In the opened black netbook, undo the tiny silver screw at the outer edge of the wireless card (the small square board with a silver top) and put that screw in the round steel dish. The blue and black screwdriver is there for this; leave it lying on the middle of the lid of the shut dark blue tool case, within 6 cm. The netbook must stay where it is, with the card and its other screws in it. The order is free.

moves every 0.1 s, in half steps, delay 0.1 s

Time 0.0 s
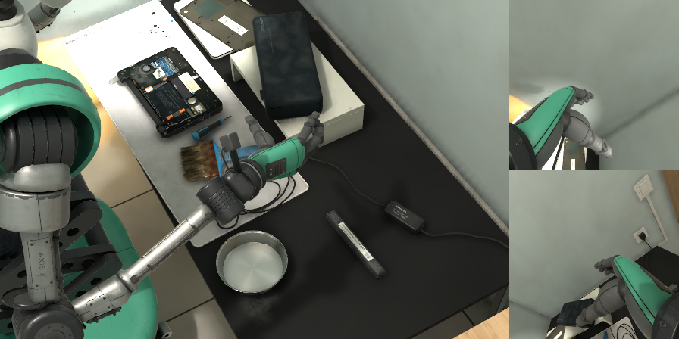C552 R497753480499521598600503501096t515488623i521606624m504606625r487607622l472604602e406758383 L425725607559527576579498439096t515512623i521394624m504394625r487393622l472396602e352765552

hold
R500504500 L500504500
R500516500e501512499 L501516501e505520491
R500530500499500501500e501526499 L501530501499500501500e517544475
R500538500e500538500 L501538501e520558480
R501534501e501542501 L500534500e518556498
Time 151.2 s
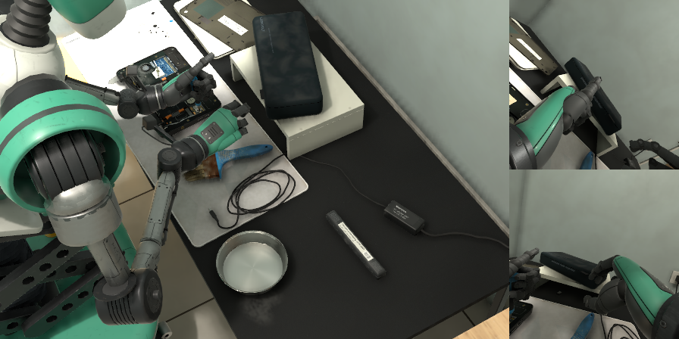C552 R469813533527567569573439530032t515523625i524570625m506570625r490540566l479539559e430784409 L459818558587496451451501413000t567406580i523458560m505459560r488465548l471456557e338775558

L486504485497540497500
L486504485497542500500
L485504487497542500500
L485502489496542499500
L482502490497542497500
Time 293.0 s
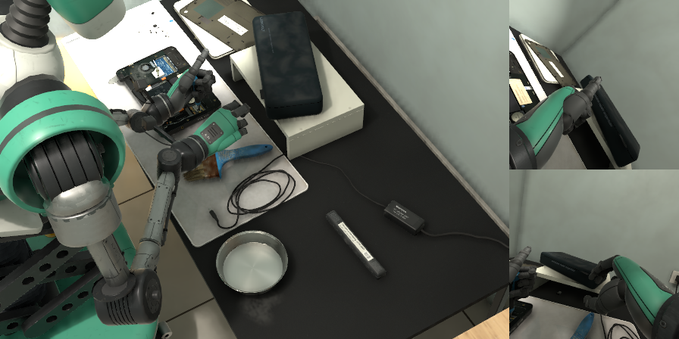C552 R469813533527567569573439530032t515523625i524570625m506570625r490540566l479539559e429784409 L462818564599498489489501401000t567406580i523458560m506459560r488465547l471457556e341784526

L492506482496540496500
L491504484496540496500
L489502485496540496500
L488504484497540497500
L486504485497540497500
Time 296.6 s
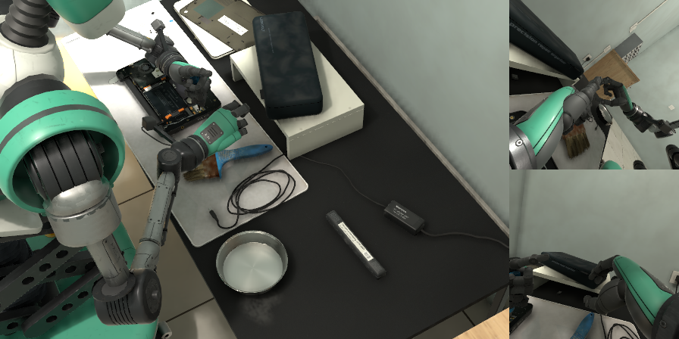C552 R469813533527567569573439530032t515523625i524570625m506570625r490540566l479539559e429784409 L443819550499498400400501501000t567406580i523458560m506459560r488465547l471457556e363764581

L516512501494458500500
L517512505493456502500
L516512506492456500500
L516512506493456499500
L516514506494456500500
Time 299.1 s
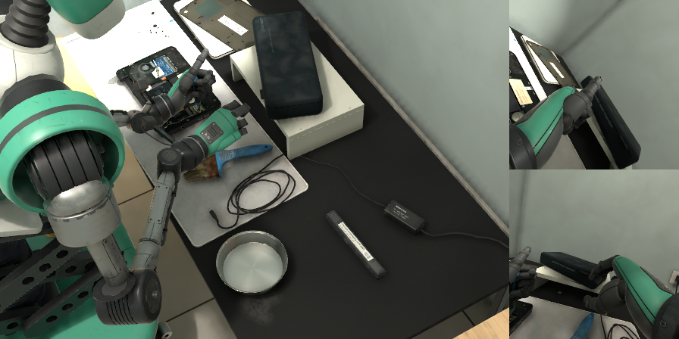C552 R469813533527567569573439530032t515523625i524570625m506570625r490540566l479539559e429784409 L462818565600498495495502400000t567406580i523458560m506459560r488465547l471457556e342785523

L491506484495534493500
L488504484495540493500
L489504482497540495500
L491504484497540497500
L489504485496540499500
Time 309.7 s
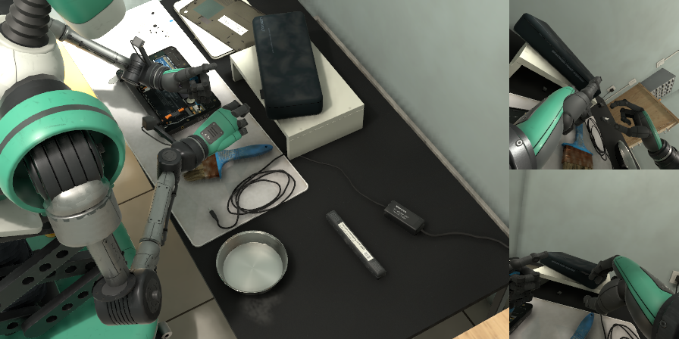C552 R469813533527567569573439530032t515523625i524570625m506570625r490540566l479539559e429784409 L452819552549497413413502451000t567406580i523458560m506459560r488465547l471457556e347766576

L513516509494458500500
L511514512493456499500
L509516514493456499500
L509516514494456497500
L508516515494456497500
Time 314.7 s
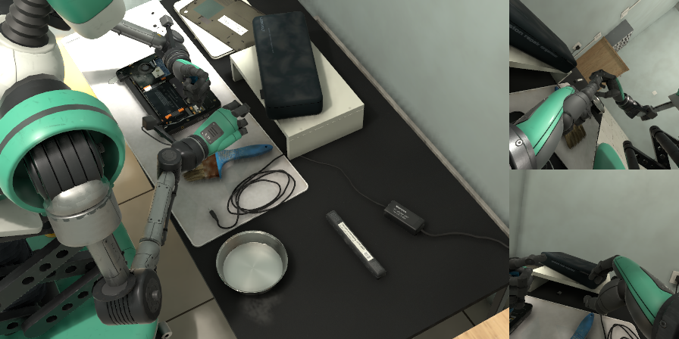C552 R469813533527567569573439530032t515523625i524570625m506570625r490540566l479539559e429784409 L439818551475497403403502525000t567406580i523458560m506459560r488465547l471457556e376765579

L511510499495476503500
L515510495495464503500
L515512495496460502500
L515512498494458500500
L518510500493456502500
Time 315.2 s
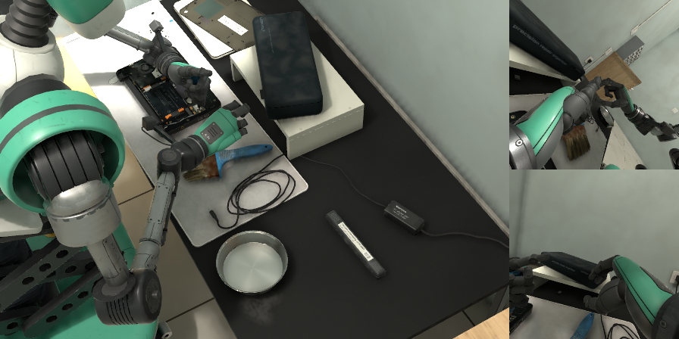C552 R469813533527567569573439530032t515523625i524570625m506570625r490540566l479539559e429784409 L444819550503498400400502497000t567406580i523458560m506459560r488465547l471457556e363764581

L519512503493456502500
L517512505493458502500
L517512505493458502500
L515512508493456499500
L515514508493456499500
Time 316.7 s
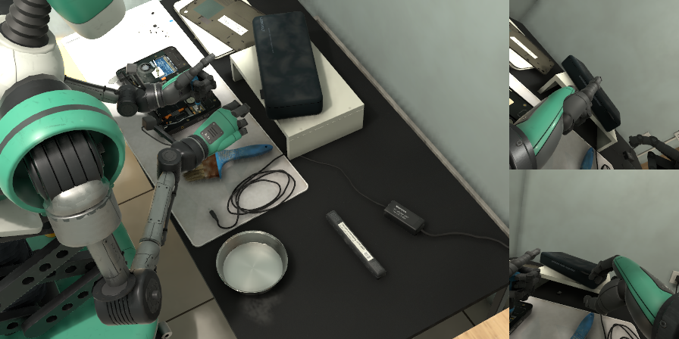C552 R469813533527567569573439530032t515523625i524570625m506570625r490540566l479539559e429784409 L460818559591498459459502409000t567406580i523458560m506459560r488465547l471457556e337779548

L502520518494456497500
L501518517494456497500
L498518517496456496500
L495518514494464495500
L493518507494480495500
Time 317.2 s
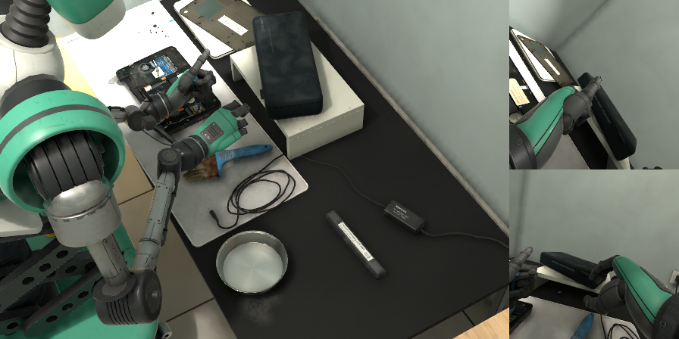C552 R469813533527567569573439530032t515523625i524570625m506570625r490540566l479539559e429784409 L462818565600498493493502400000t567406580i523458560m506459560r488465547l471457556e342785523

hold
L494520500496496496500
hold
hold
L493516496497506495500
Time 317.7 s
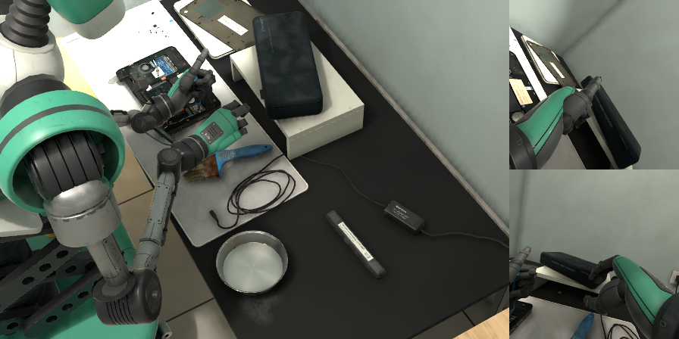C552 R469813533527567569573439530032t515523625i524570625m506570625r490540566l479539559e429784409 L462818565600498496496502400000t567406580i523458560m506459560r488465547l471457556e343785521

L492510491497520495500
L492506485494534495500
L491504484494538495500
L489504482497540495500
L489504482498540496500
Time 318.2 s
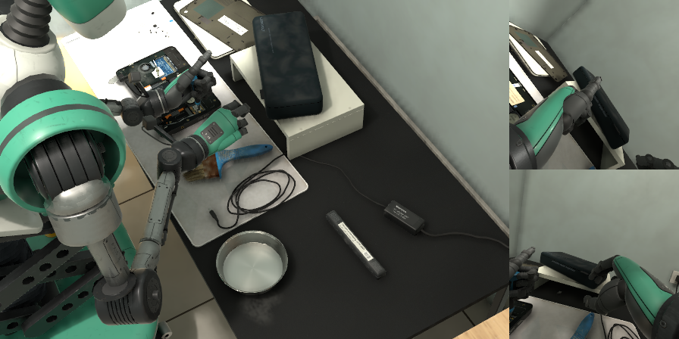C552 R469813533527567569573439530032t515523625i524570625m506570625r490540566l479539559e429784409 L461818561594497467467501405000t567406580i523458560m505459560r488465547l471457556e337781541

L488504484497540497500
L488504487496540499500
L489504485497540500500
L486504485499540499500
L482502487497542497500
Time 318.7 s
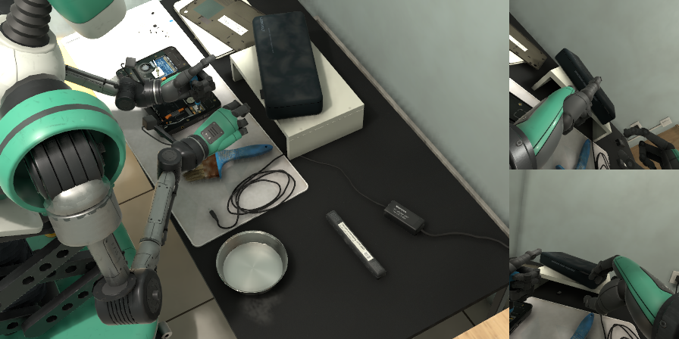C552 R469813533527567569573439530032t515523625i524570625m506570625r490540566l479539559e429784409 L457818555577496436436501423000t567406580i522458560m505459560r488465547l471457556e339772565

L484504488497542500500
L485504489497540500500
L484504491497540500500
L484504491497542500500
L483504492497542500500
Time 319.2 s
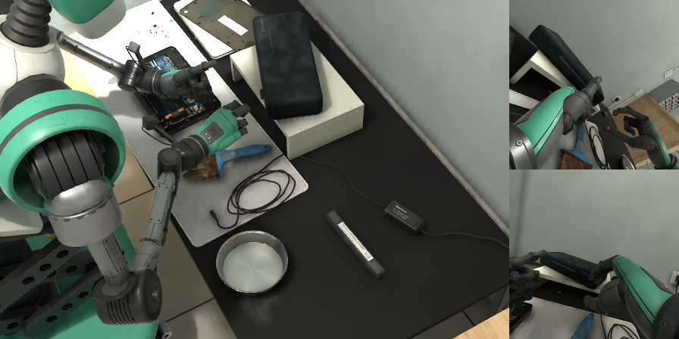C552 R469813533527567569573439530032t515523625i524570625m506570625r490540566l479539559e429784409 L452818552548496412412501452000t567406580i522458560m505459560r488465547l471457556e348765577

L480504493499542499500
L481504494499542499500
L481502497497542500500
L481502497497542500500
L482502500497542500500
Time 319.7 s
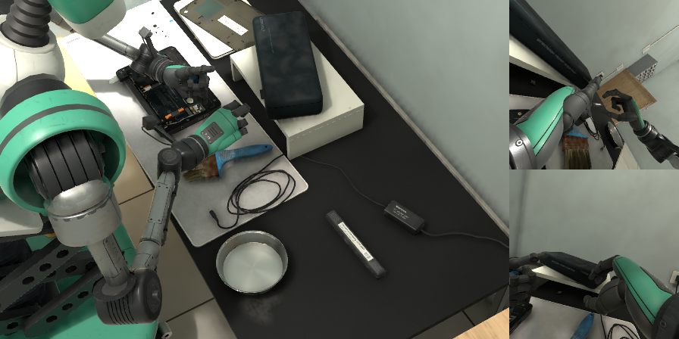C552 R469814533527567569573439530032t515523625i524570625m506570625r490540566l479539559e429784409 L445818551513496401401501487000t567406580i522458560m505459560r488465547l471457556e360763581

L482504500497542500500
L480504501499542499500
L480504501499542499500
L485502502497534500500
hold
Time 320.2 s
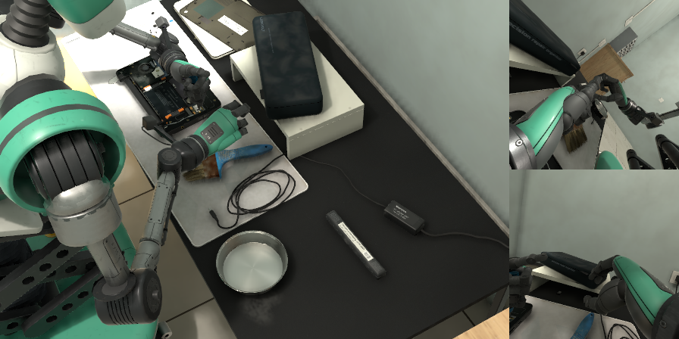C552 R469814533527567569573439530032t515523625i524570625m506570625r490540566l479539559e429784409 L439818551478496403402501522000t567406580i522458560m505459560r488465547l471457556e374764579

L497502500497506500500
hold
hold
L501504499
L501508499
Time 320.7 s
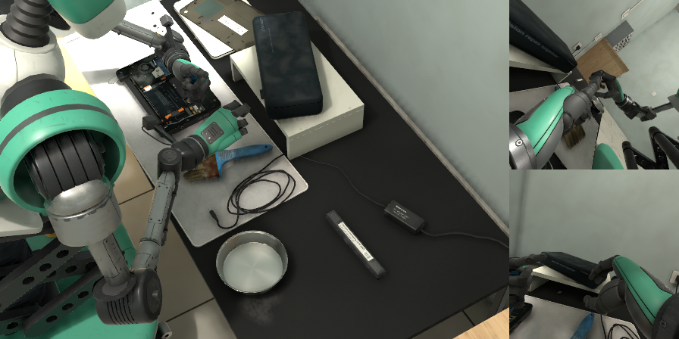C552 R469813533527567569573439530032t515523625i524570625m506570625r490540566l479539559e429784409 L439818552475495403403501525000t567406580i522458560m505459560r488465547l471457556e376765579

L500510497
L500512497499500501500
L503512497499492501500
L508510497496476502500
L514510496495464503500
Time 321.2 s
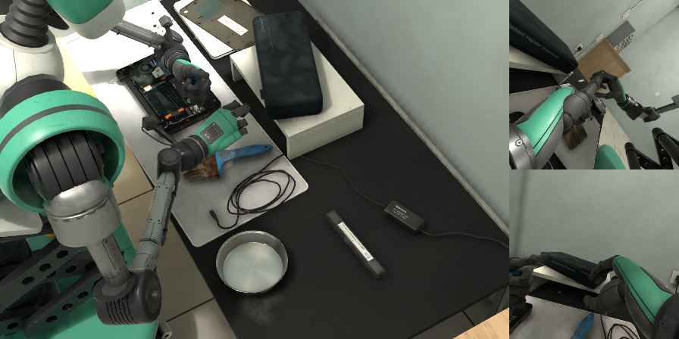C552 R469813533527567569573439530032t515523625i524570625m506570625r490540566l479539559e429784409 L440818551482497402402502518000t567406580i523458560m506459560r488465547l471457556e372764580

L518512498495460503500
L517510499493458502500
L514512499494458500500
L516512501494458500500
L519512503493456502500
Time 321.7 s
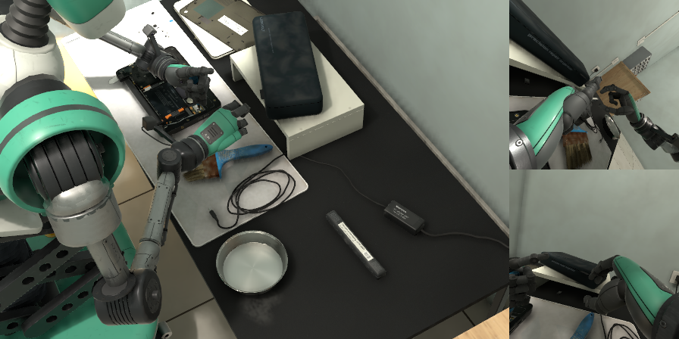C552 R469813533527567569573439530032t515523625i524570625m506570625r490540566l479539559e429784409 L446819550517498402402502483000t567406580i523458560m506459560r488465547l471457556e358764580

L519512506493456502500
L517512508493456502500
L515512508493456499500
L513514509493456499500
L513514509493456499500
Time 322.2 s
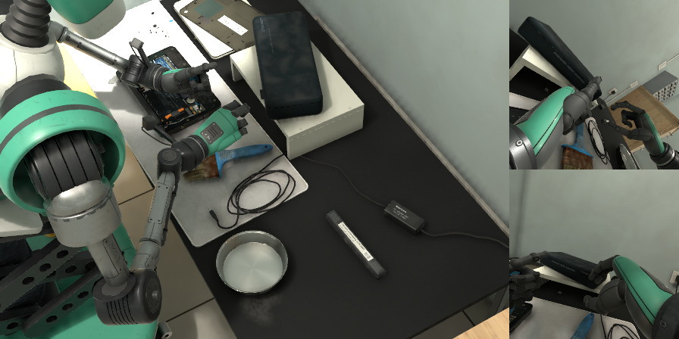C552 R469813533527567569573439530032t515523625i524570625m506570625r490540566l479539559e429784409 L453819552552497415415502448000t567406580i523458560m506459560r488465547l471457556e347766576

L512514511493456499500
L512514513493456499500
L511516515493456499500
L508516512494456497500
L506516514494456497500
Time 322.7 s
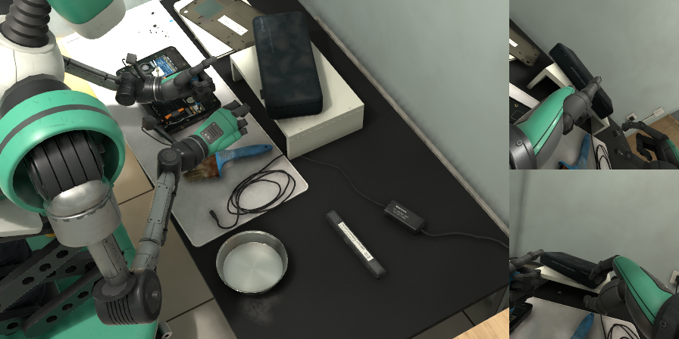C552 R469813533527567569573439530032t515523625i524570625m506570625r490540566l479539559e429784409 L458819556580498440440502420000t567406580i523458560m506459560r488465547l471457556e339773562

L505518515494456497500
L505518515494456497500
L504518517494456497500
L501518520493456496500
L500518518493456496500
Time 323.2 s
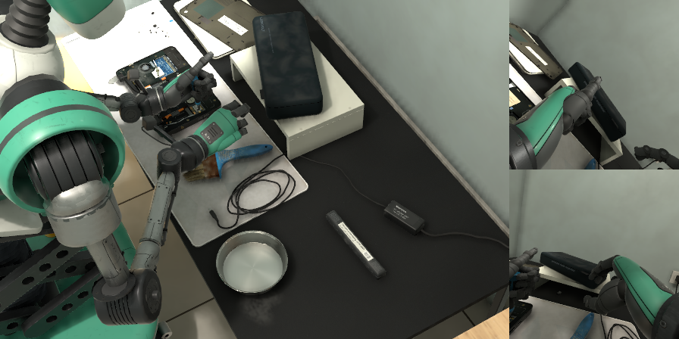C552 R469813533527567569573439530032t515523625i524570625m506570625r490540566l479539559e429784409 L461818562596498473473502404000t567406580i523458560m506459560r488465547l471457556e338782537

L498520517496456496500
L496520513496464496500
L493520507494480495500
L495520503494492495500
L494520500
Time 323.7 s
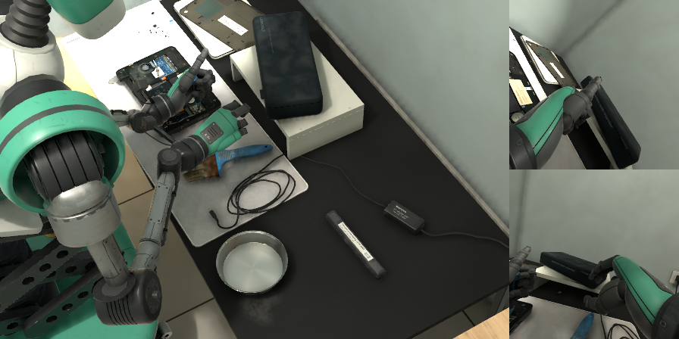C552 R469813533527567569573439530032t515523625i524570625m506570625r490540566l479539559e429784409 L462818566600498496496502400000t568406580i523458560m506459560r488465547l471457556e343785521

hold
hold
hold
L493516493497510495500
L492510488495526493500
L489506482495538493500
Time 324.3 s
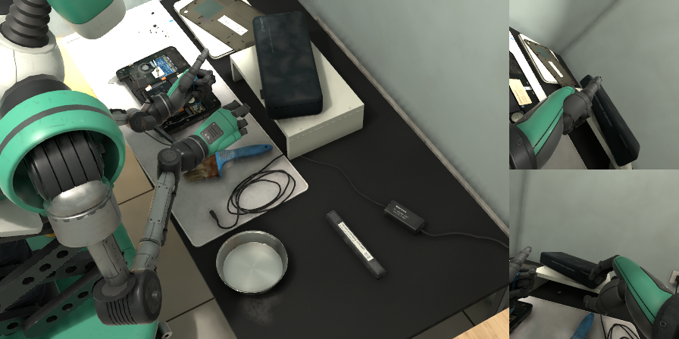C552 R469813533527567569573439530032t515523625i524570625m506570625r490540566l479539559e429784409 L462818564599498487487502401000t568406580i523458560m506459560r488465547l471457556e340784527

L490504481497540495500
L491504484496540496500
L489504485496540496500
L488504484497540497500
L488504484499540499500
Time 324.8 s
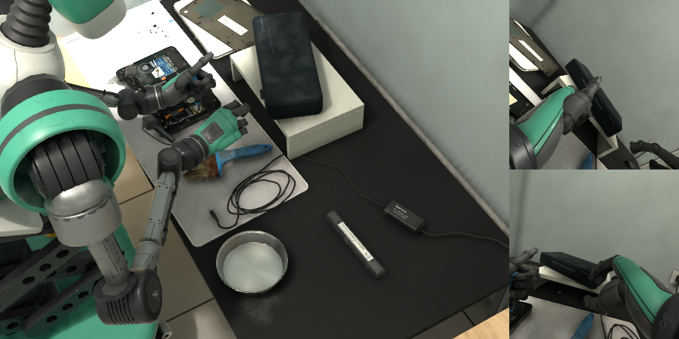C552 R469813533527567569573439530032t515523625i524570625m506570625r490540566l479539559e429784409 L459818558588496452452501412000t567406580i522458560m505459560r488465547l471457556e336777553

L488504484497542500500
L485504487496542499500
L485504489496540499500
L485504489497540500500
L484504488497542500500
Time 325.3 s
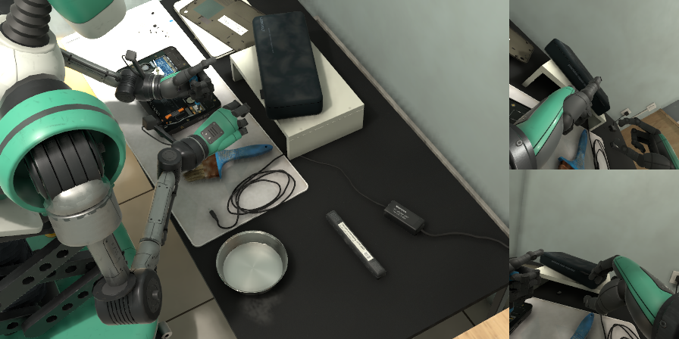C552 R469813533527567569573439530032t515523625i524570625m506570625r490540566l479539559e429784409 L455818554565496424424501435000t567406580i522458560m505459560r488465547l471457556e343768572

L482504490497542500500
L481504491499542499500
L481504491499542499500
L481502494497542500500
L481502497497542500500
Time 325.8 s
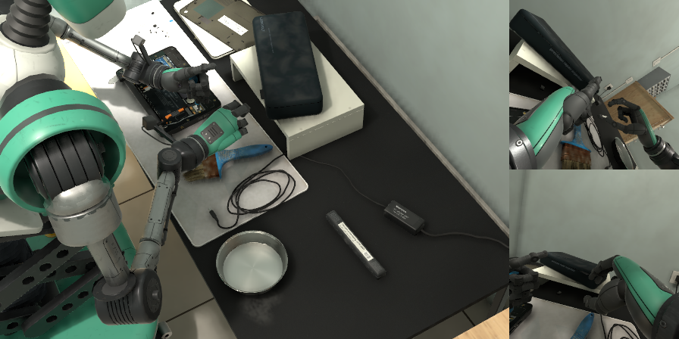C552 R469813533527567569573439530032t515523625i524570625m506570625r490540566l479539559e429784409 L449818551532496405405501468000t567406580i522458560m505459560r488465547l471457556e353764580

L484504497497540500500
L483502498497540500500
L482502500497542500500
L480504498499542499500
L480504501499542499500
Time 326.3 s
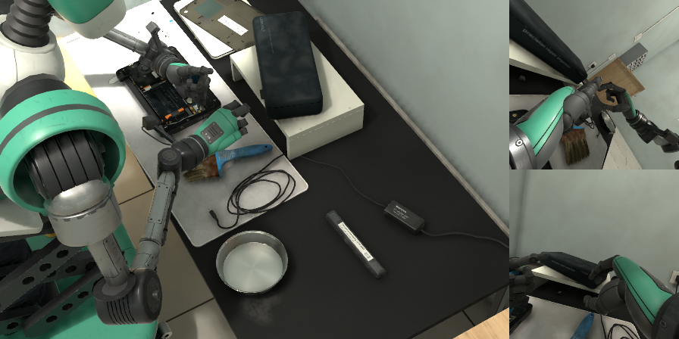C552 R469813533527567569573439530032t515523625i524570625m506570625r490540566l479539559e429784409 L442818551496496400400501504000t567406580i522458560m505459560r488465547l471457556e366764581

L480502504497542500500
L487502502497530500500
hold
L499502499499504501500
hold
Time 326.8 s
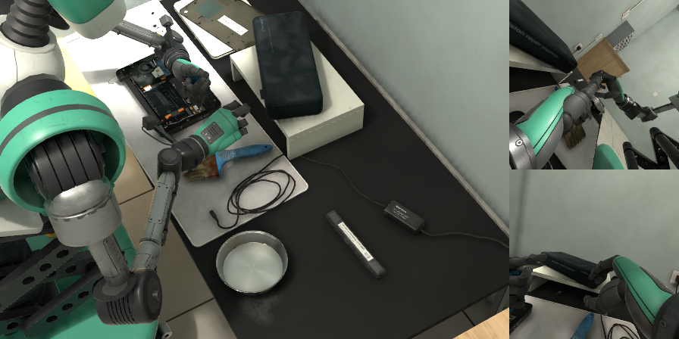C552 R469814533527567569573439530032t515523625i524570625m506570625r490540566l479539559e429784409 L439818552475496403403501525000t567406580i522458560m505459560r488465547l471457556e375764579

hold
L501506499
L501508499
L500510497
L499512499
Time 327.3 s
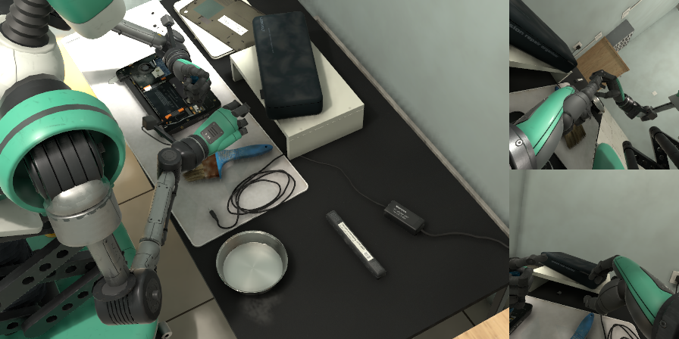C552 R469813533527567569573439530032t515523625i524570625m506570625r490540566l479539559e429784409 L439818551475496403403501525000t567406580i523458560m505459560r488465547l471457556e376765578

L503512497497488500500
L511512497496472502500
L517510496495460503500
L517510499493458502500
L517512499494458500500
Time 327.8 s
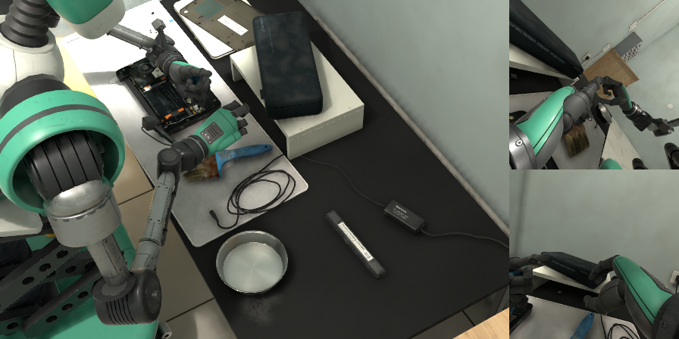C552 R469814533527567569573439530032t515523625i524570625m506570625r490540566l479539559e429784409 L443819550498497400400501502000t567406580i523458560m506459560r488465547l471457556e365764581

L516512501494458500500
L517510502493456502500
L517512505493456502500
L519512506493456502500
L515512508493456499500
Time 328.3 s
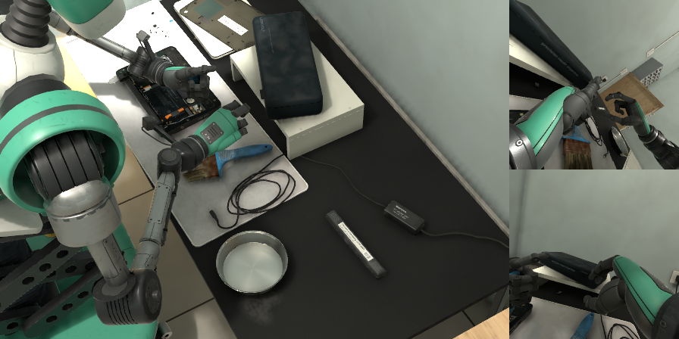C552 R469813533527567569573439530032t515523625i524570625m506570625r490540566l479539559e429784409 L450819551534498406406501466000t567406580i523458560m506459560r488465547l471457556e352764579

L513514509493456499500
L513514509493456499500
L513516509494456500500
L512514511493456499500
L511514512493456499500
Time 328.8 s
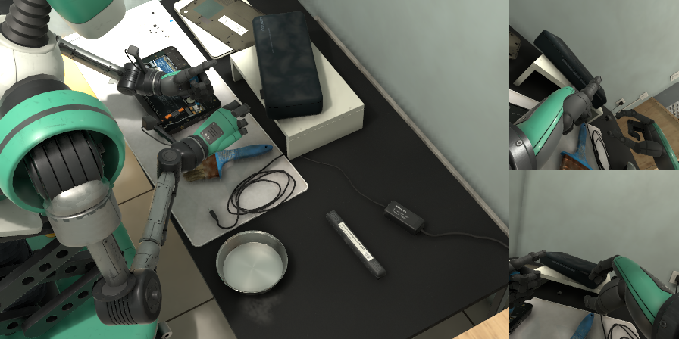C552 R469813533527567569573439530032t515523625i524570625m506570625r490540566l479539559e429784409 L455819554566498425425502434000t567406580i523458560m506459560r488465547l471457556e343769571

L511516515493456499500
L509516514494456497500
L506516514494456497500
L504516517493454496500
L502516518493454496500
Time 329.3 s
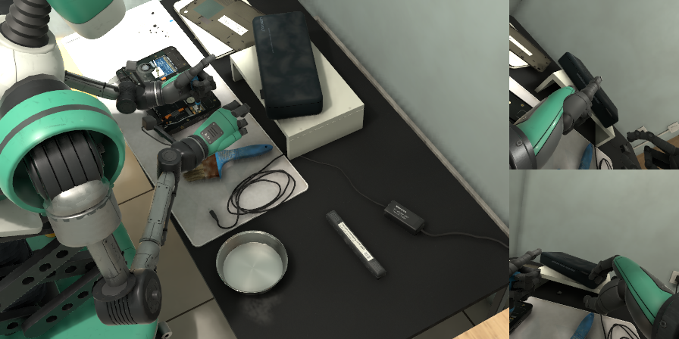C552 R469813533527567569573439530032t515523625i524570625m506570625r490540566l479539559e429784409 L460818558589498454454502411000t567406580i523458560m506459560r488465547l471457556e337778552

L504518517494456497500
L502520518494456497500
L500520518494454497500
L497518516496456496500
L495518512494468495500
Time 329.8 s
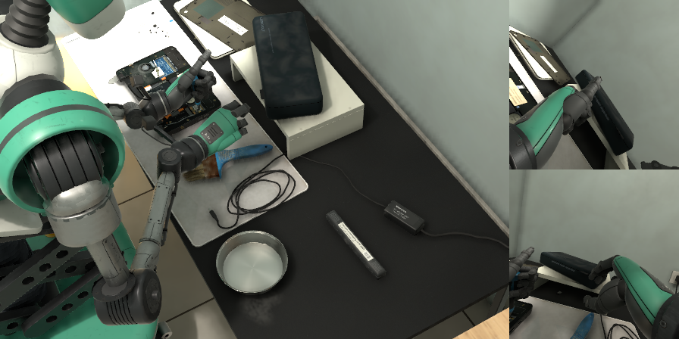C552 R469813533527567569573439530032t515523625i524570625m506570625r490540566l479539559e429784409 L462818564599498489489503401000t568406580i523459560m506460560r488465547l471457556e341784525

L493518507494482495500
hold
hold
L494518500496498496500
L494514495496510496500
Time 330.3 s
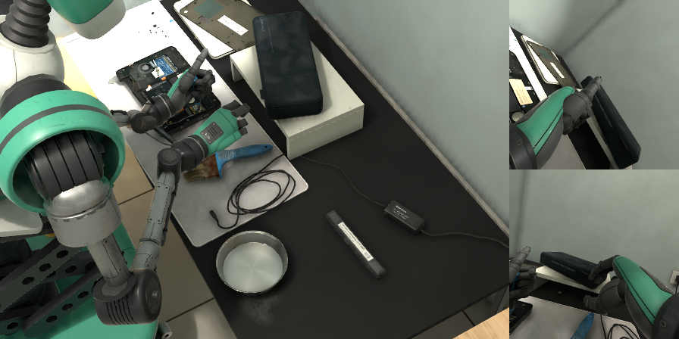C552 R469813533527567569573439530032t515523625i524570625m506570625r490540566l479539559e429784409 L462818565600498495495502400000t568406580i523459560m506460560r488465547l471457556e343785521

L492508488497526495500
L491506484497536495500
L489506482497538495500
L491504484496538496500
L489504482497540497500
